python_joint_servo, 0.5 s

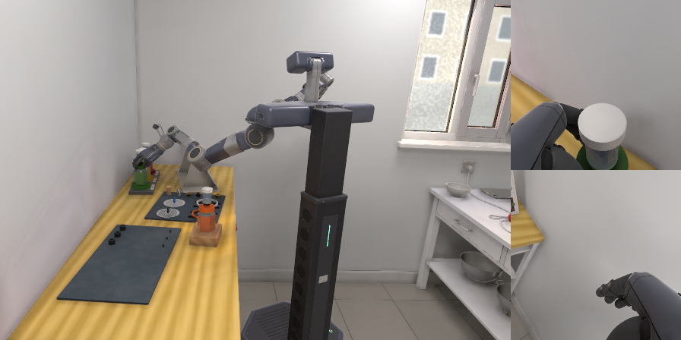R joints -36 103 47 110 -80 -116 -67, 416 -263 402, 0 0 -100, 100 0 0, 96, tips 15 -12 123, 21 106 124, 4 106 125, -13 107 122, -28 104 102. L joints 40 65 -50 45 -3 -84 125, 627 582 143, 49 28 -82, 51 -86 1, 52, tips 14 -13 124, 24 -80 125, 6 -80 125, -10 -43 56, -22 -41 51. Torso joints 637. Base. Camera -1291 1005 739, 83 -47 -30, -48 -88 6
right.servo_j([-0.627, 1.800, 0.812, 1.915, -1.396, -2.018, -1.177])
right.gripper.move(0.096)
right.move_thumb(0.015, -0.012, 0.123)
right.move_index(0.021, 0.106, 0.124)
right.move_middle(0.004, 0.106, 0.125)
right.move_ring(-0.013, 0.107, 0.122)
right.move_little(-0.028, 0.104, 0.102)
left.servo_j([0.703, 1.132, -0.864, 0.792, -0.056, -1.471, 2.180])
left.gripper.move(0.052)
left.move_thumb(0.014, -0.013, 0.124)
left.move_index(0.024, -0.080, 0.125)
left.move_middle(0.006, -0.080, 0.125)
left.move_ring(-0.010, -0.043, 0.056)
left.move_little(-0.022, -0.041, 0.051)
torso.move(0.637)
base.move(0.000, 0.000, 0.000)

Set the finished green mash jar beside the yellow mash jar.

right.servo_j([-0.626, 1.801, 0.812, 1.917, -1.397, -2.019, -1.179])
left.servo_j([0.703, 1.116, -0.865, 0.790, -0.066, -1.458, 2.190])
left.gripper.move(0.037)
left.move_thumb(0.018, -0.046, 0.116)
left.move_index(0.022, -0.063, 0.122)
left.move_middle(0.005, -0.065, 0.122)
left.move_little(-0.021, -0.041, 0.052)
